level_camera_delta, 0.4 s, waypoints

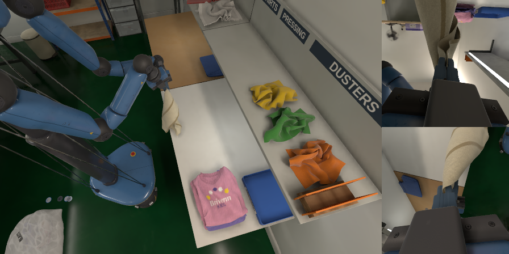R -147 680 642, 23 91 33, -84 36 -41, 3. L -157 783 704, 30 17 -94, 95 -15 28, 5. Base. Camera 1002, -3 86 51, 100 3 0

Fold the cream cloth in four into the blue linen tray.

R506483477519517501502 L505471493517504494498 B500500500
